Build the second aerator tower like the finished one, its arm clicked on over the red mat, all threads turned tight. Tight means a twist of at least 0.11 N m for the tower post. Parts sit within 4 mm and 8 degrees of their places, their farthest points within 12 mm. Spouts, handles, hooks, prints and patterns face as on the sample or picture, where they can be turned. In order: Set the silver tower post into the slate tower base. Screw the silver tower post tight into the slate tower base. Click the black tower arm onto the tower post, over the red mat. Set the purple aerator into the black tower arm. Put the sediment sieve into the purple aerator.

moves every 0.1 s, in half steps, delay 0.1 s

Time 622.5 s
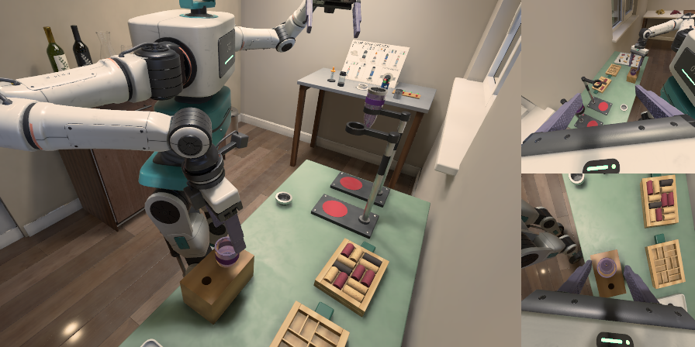C535 R487617355519597514559500420077e400542340 L553529475495555417400496504128e524548567

R499516498
R502508499
hold
hold
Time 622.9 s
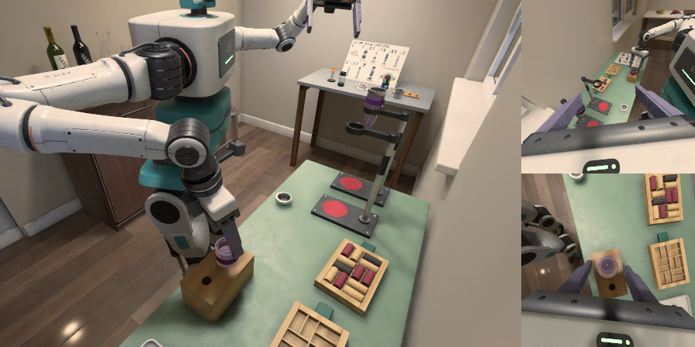C535 R487619355519597514559500420077e401542339 L553529475495555417400496504128e524548567

hold
R500506500
R500514500
R500530500
R500544500e509504491
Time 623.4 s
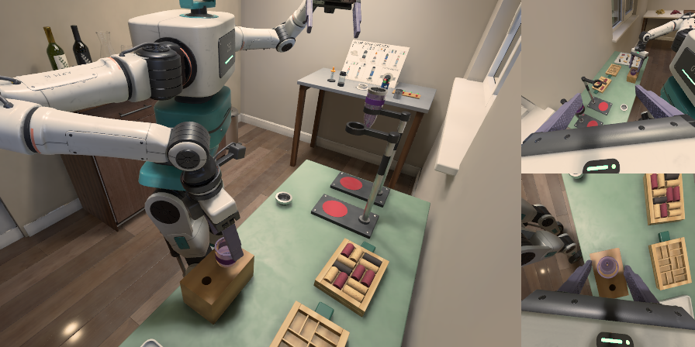C535 R487622355518597514559500420077e402542339 L553529475495555417400496504128e524548567

R499546498e513506491
R501538497500500500500e513502491
R500526500
R500512500
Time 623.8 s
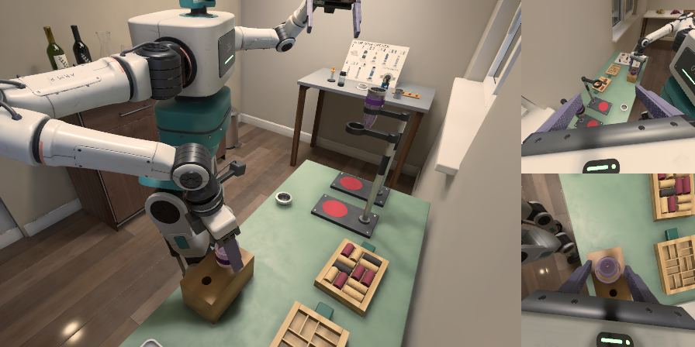C535 R487631355518597514560500420077e404542337 L553529475495555417400496503128e524548567

R500504500
hold
hold
R500500500500500500470
hold
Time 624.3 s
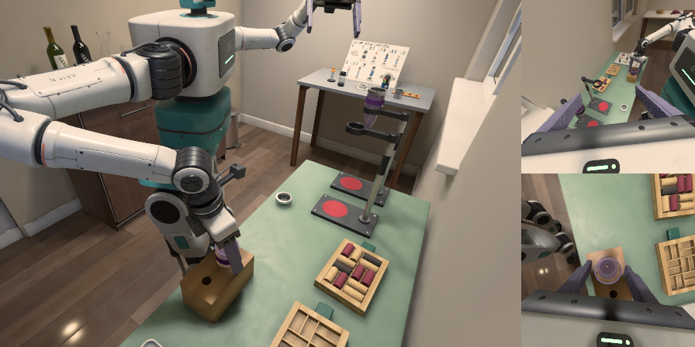C535 R487631355518597514559500420077e404542337 L553529475495555417400496504128e524548567

hold
hold
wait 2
R500498500
R500492500500500500490
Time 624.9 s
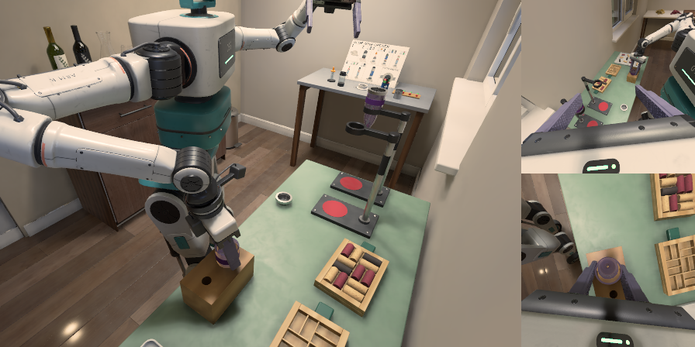C535 R487631355518597514559500420054e404542337 L553529475495555417400496504128e524548567

R500482500
R500464500
R500442500
R501426502e485506510
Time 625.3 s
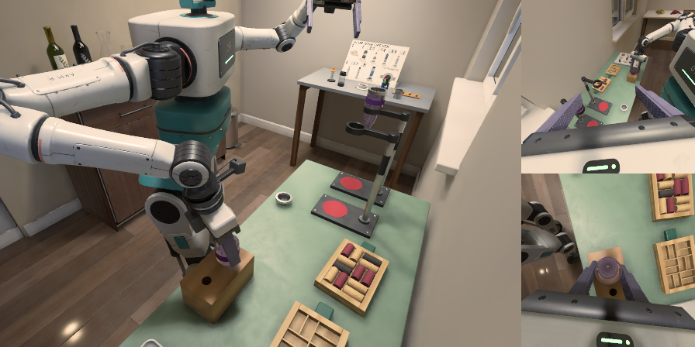C535 R487625355518597514559500420054e402542339 L553529475495555417400496504128e524548567

R500420500e488510508
R501416502e497508504
R504414504e504504496
R518414513e528502479
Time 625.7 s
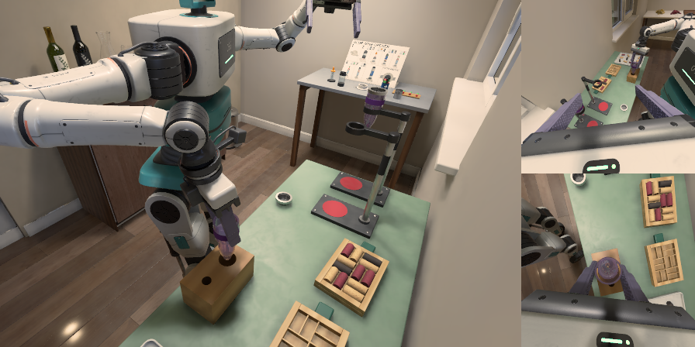C535 R487607355518597513559500420054e400543340 L553529475495555417400496504128e524548567

R535416525e555500461
R553424538501504502500e585496446
R567430549501508502500e610492443
R573436555500512500500e627492450
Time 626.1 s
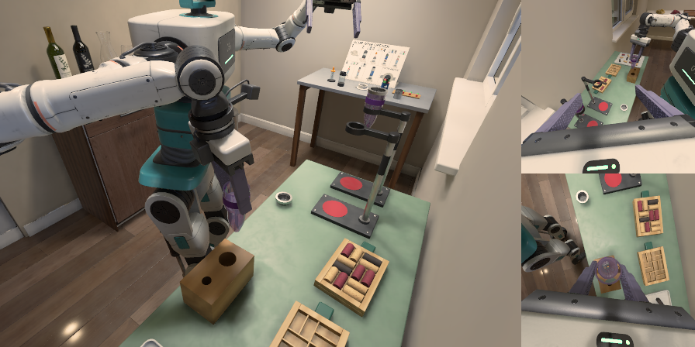C535 R496590361518598513558500418054e418542329 L553529475495555417400496504128e524548567

R573440557500514500500
R574442559502514499500
R575444561502514499500
R573444562500516500500e642482503
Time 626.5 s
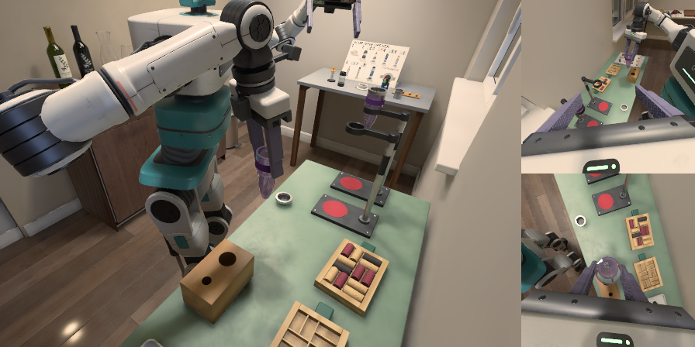C535 R512577374519598511549501413054e448538324 L553529475495555417400496503128e524548567

R573446562499516498500
R576448563499514498500
R576446563502514499500
R574448563502514499500e601456550
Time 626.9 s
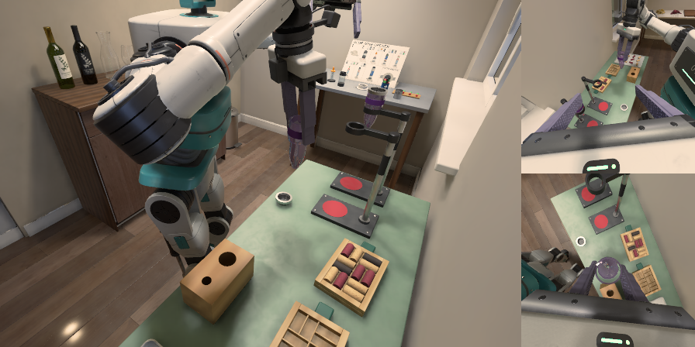C535 R528565387520598508539500408054e478533330 L553529475495555417400496504128e524548567

R574450563499514498500e580442552
R576452563499514498500e564430557
R577454564501516497500e558434563
R577456564501514497500e552438568
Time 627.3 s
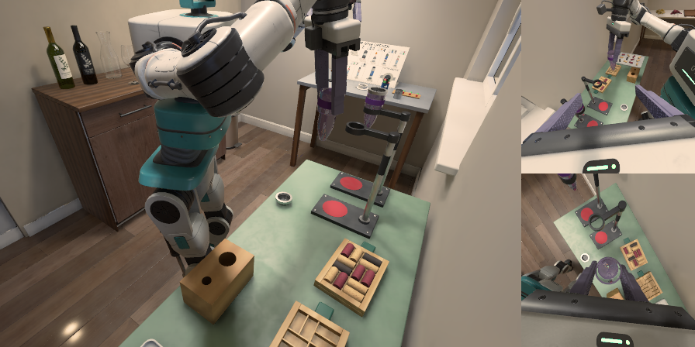C535 R545554401520598506528500404054e494519344 L553529475495555417400496504128e524548567

R577460564501512497500e548444574
R575468561501508497500
R569482557
R551506544501500497500
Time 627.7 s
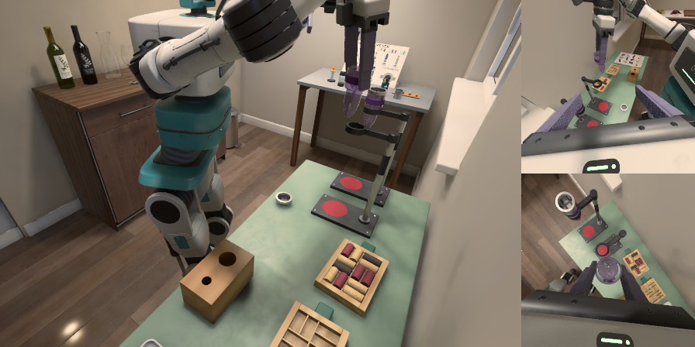C535 R561546415521598505520500402054e505510360 L553529475495555417400496503128e524548567

R533526526
R516536510501500497500
R505536502
R500526500
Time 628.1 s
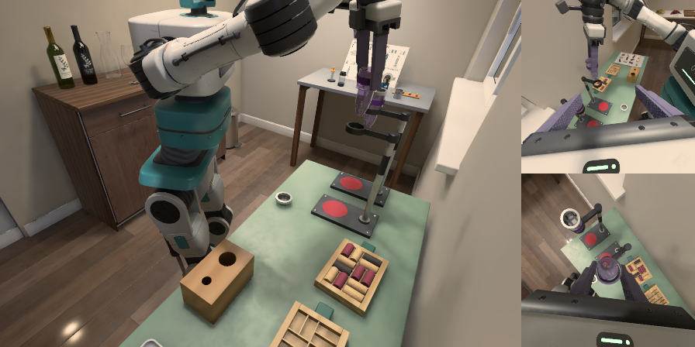C535 R568551420522597504520500402054e508512362 L553529475495555417400496504128e524548567

R500512500
hold
hold
hold
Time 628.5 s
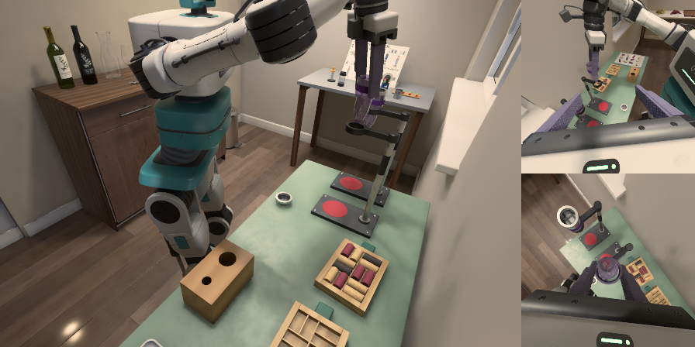C535 R567554420522597505520500402054e508513362 L553529475495555417400496504128e524548567

R498510501
R498520501
R497538499
R497554499
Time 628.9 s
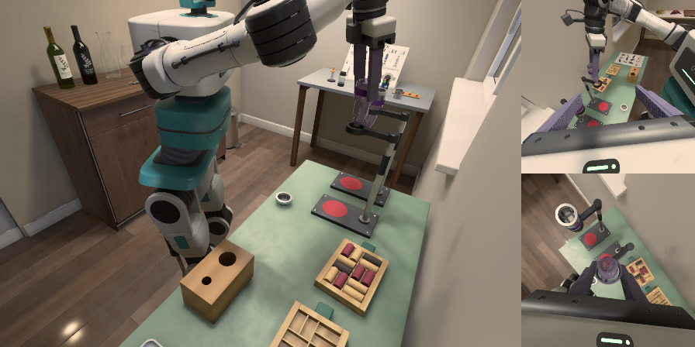C535 R567559420522597505520500402054e508515360 L553529475495555417400496504128e524548567

R500562500
R500560500
R500548500
R500534500
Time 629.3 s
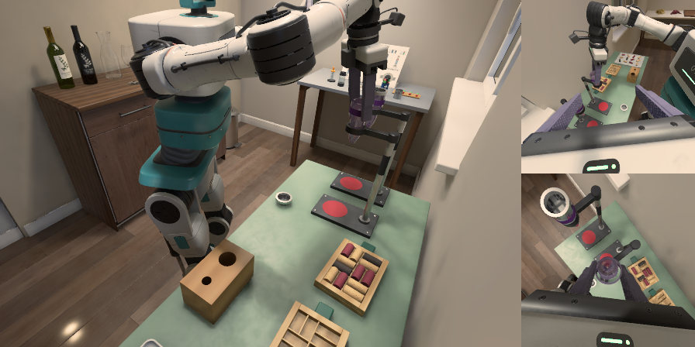C535 R567571420522597505520500402054e509521358 L553529475495555417400496504128e524548567

R500522500
R500512500
hold
hold
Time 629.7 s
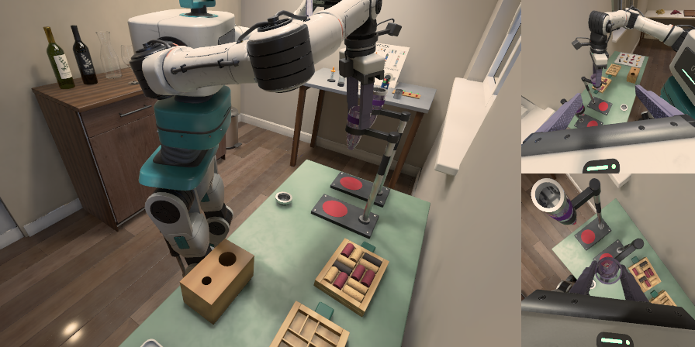C535 R567574420523597505520500402054e509523357 L553529475495555417400496504128e524548567

hold
R500502500501500502524
hold
hold
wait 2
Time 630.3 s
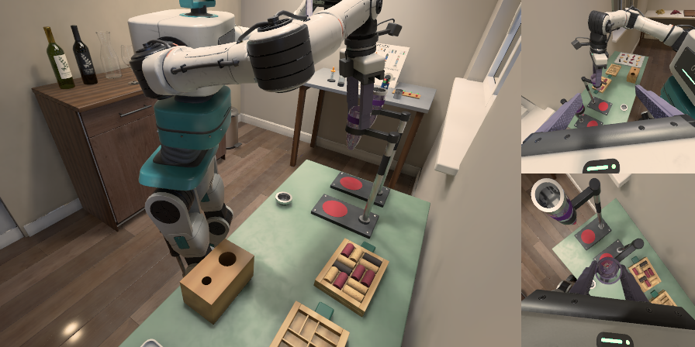C535 R567574420522597505520500402054e509523357 L553529475495555417400496504128e524548567

hold
R498496501
R497490499
R496478500
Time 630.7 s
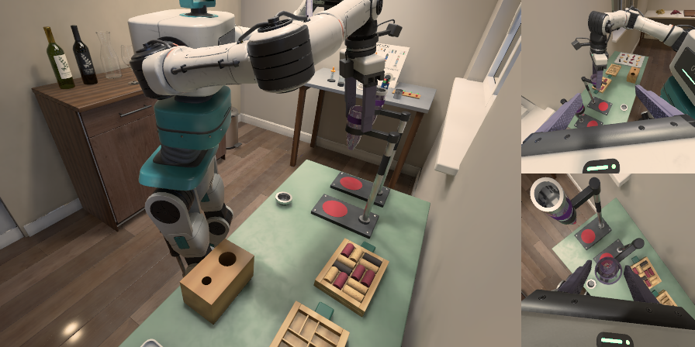C535 R567574420522597505520501402078e509523357 L553529475495555417400496504128e524548567

R492462497
R485458496
R478464496
R468486494
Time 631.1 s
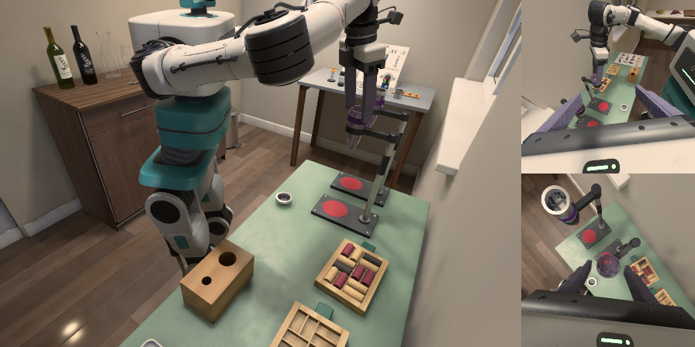C535 R564566420522597505520501402078e507519357 L553529475495555417400496504128e524548567

R453514490
R439542490500500500493
R433564491499498498500e470520459
R432578494499498498500
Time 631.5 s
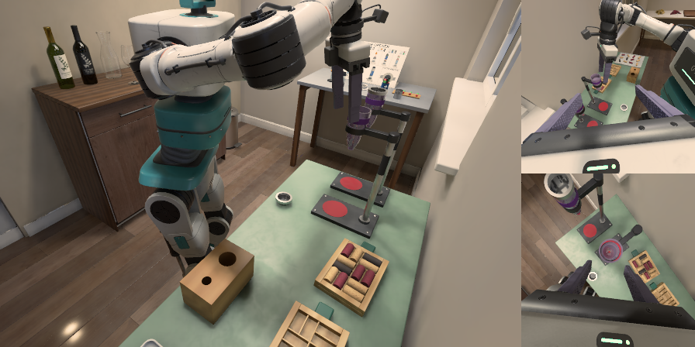C535 R553571418523597505520500402078e501522349 L553529475495555417400496504128e524548567

R435584499501496497500
R441588503501496497500
R447590506503496496500
R450592512503494496500
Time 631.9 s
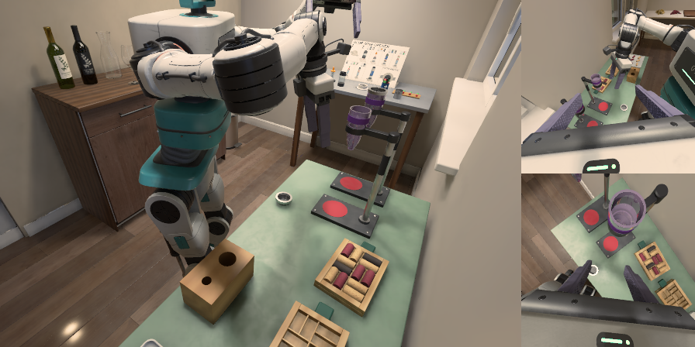C535 R540590418526596506523500403076e497530342 L553529475495555417400496504128e524548567

R456594515501494497500
R462596519501496497500e511544504
R467598523500496496500e517546507
R471600526500496496500e520554517 Le502500499
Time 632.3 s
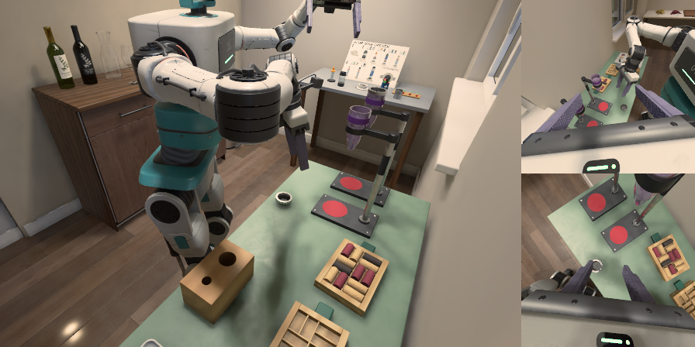C535 R530611421528596508526500404071e499540343 L553529475495555417400496504128e524548567

R476600528501496497500e522562522
R485596528501498497500e522562527
R491590527e520560530
R495576521e513552525
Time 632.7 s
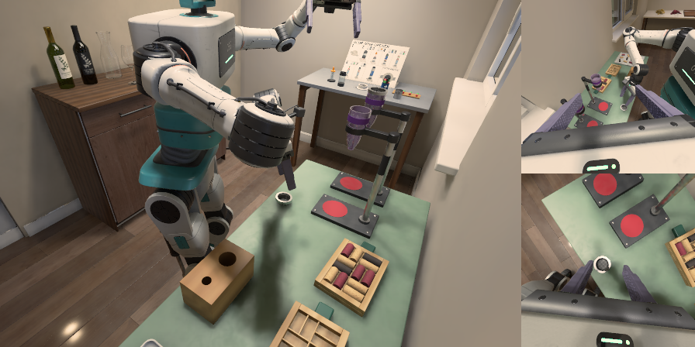C535 R526633428530595509528500404071e504554349 L553529475495555417400496504128e524548567

R498556510e504534513
R499536503
R500518500
R500506500
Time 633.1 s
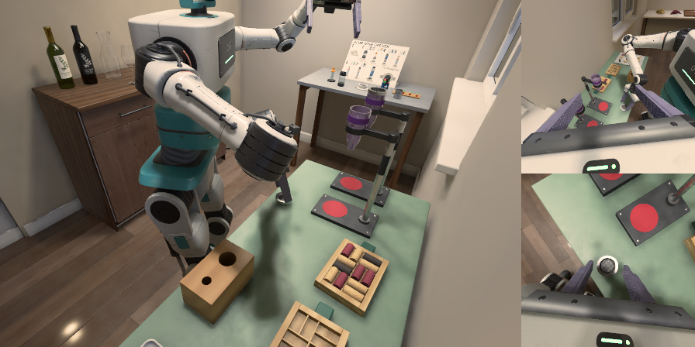C535 R525644430530595509528500404071e505560351 L553529475495555417400496504128e524548567

hold
hold
hold
R502504499
R502512499
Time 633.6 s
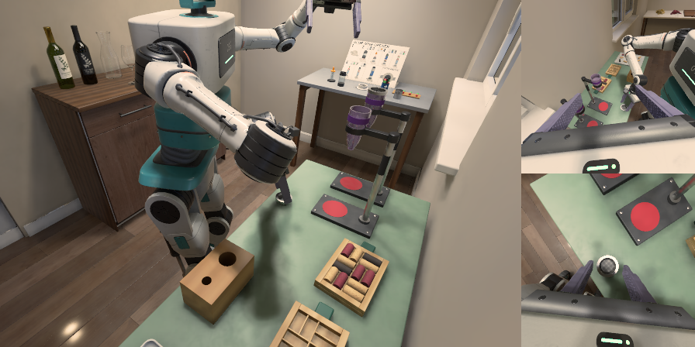C535 R525644430530595509528500404071e505560351 L553529475495555417400496504128e524548567

R500522500
R501526502
R500520500
R500510500
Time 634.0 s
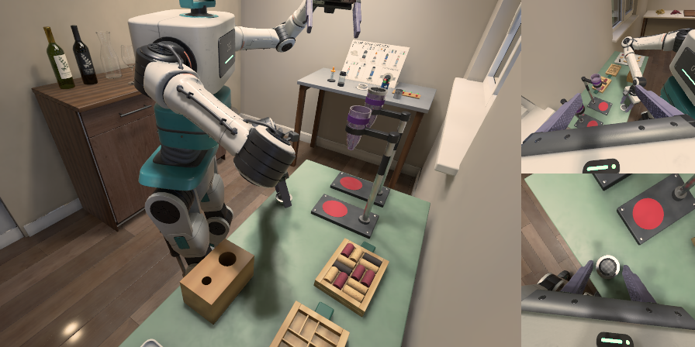C535 R525649430530595509528500404071e504563352 L553529475495555417400496504128e524548567

hold
hold
R500500500500500500480
hold
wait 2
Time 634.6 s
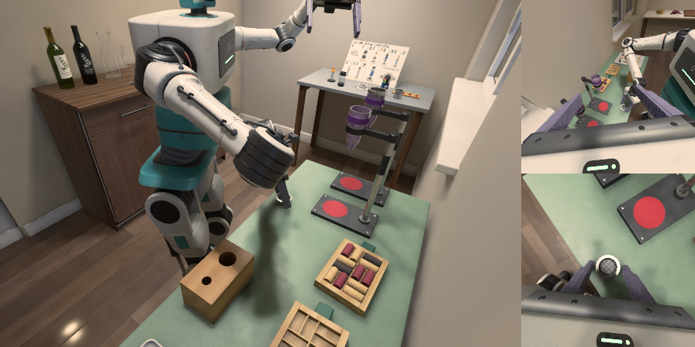C535 R525650430530595509528500404062e504563352 L553529475495555417400496504128e524548567

hold
R500500500500500500493
R500498500
R500492500500500500504
R500482500
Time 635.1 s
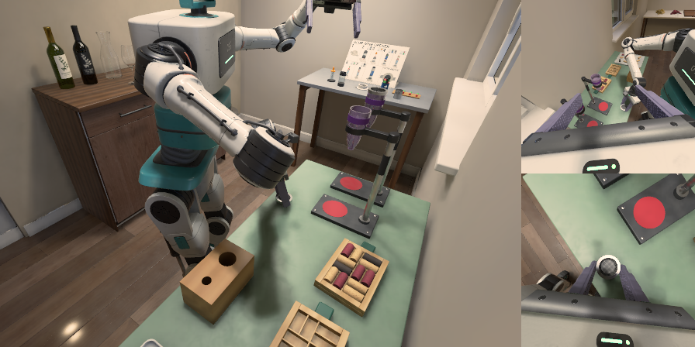C535 R525649430530595509528500404055e504563352 L553529475495555417400496504128e524548567

R500462500
R501440502e507464496
R504416503e510448497
R504400504500502500500e510440497
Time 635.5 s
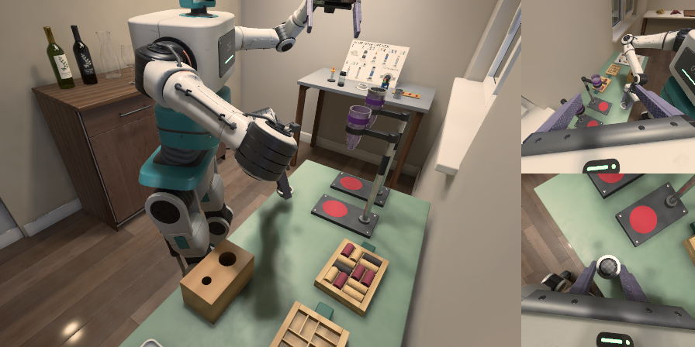C535 R526636430531595509528500404055e505555351 L553529475495555417400496504128e524548567

R505392506501504502500e509434500
R509390504501506502500
R513392504500508500500
R515392504498508501500
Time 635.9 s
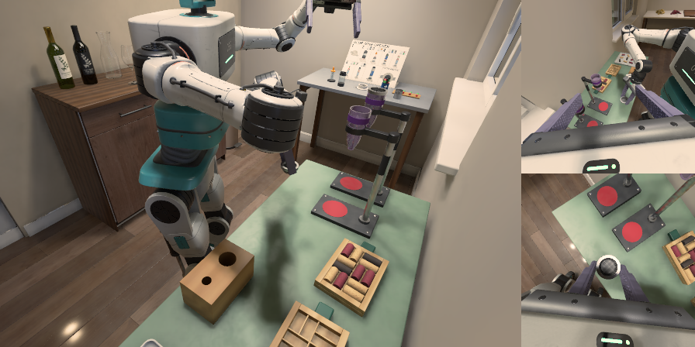C535 R528612431531595508524501403055e507541351 L553529475495555417400496504128e524548567

R519392502498508501500
R522392500500508500500e496438506
R526394498500508500500e494440505
R532394497500508500500e493444508
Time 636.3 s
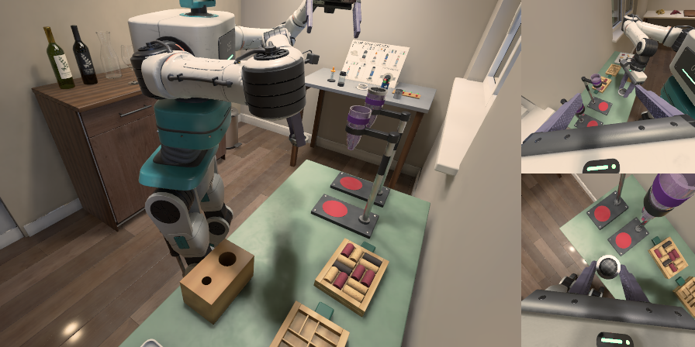C535 R532588431531595506518500402055e506528352 L553529475495555417400496504128e524548567

R539398494500508500500e493452508
R545400491500508500500e495456512
R554406487500508500500
R564414481499508498500
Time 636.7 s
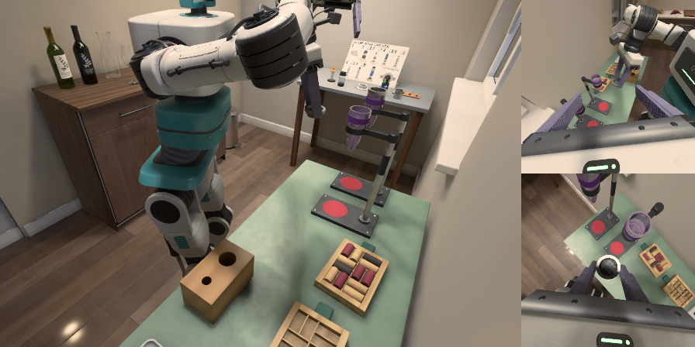C535 R542566429531595504512500401055e505518355 L553529475495555417400496504128e524548567

R577430475499506498500
R586448470499504498500
R583474469
R572498470
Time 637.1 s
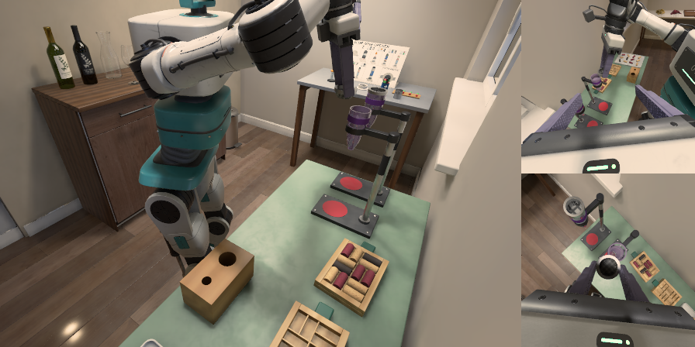C535 R560554423530595503509500400055e507515358 L553529475495555417400496503128e524548567

R550514479
R526522489
R509516496
R502508499
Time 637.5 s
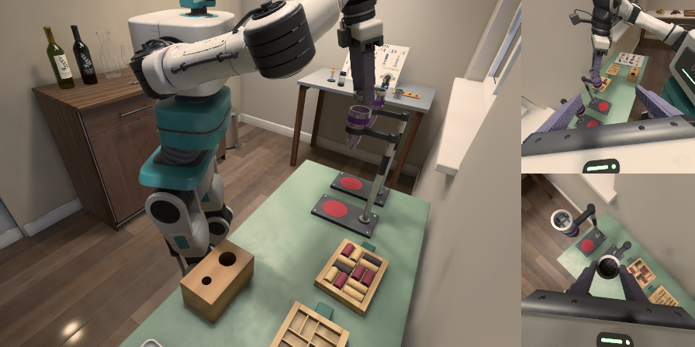C535 R567558420531595503509500400055e508518358 L553529475495555417400496504128e524548567

R500504500
hold
hold
hold
R498506501
